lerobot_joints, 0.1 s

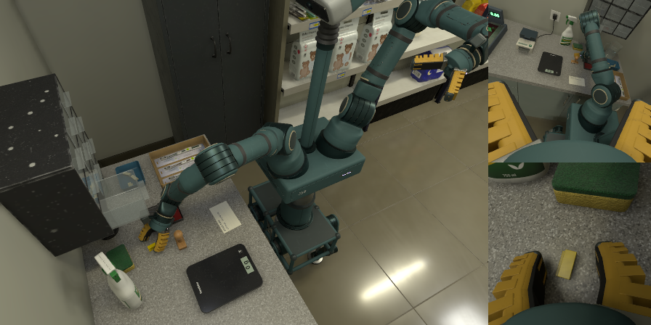R joints 48 43 -55 119 136 58 41, 117 -715 932, 36 -65 -67, -88 -48 0, 50. L joints -39 -15 -21 102 40 82 113, 328 87 1498, -6 -91 -40, -99 0 16, 87. Torso joints 176. Camera 758 -653 1990, -59 29 -75, 44 90 0
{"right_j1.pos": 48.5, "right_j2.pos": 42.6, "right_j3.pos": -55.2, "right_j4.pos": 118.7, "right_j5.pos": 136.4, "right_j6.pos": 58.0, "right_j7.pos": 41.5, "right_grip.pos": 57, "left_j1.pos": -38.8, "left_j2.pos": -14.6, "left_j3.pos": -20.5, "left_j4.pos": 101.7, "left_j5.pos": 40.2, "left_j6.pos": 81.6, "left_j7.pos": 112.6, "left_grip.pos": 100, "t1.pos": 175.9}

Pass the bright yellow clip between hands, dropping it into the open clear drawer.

{"right_j1.pos": 48.2, "right_j2.pos": 43.1, "right_j3.pos": -55.6, "right_j4.pos": 118.7, "right_j5.pos": 136.7, "right_j6.pos": 58.4, "right_j7.pos": 41.6, "right_grip.pos": 55, "left_j1.pos": -38.8, "left_j2.pos": -14.6, "left_j3.pos": -20.5, "left_j4.pos": 101.7, "left_j5.pos": 40.2, "left_j6.pos": 81.6, "left_j7.pos": 112.6, "left_grip.pos": 100, "t1.pos": 175.9}
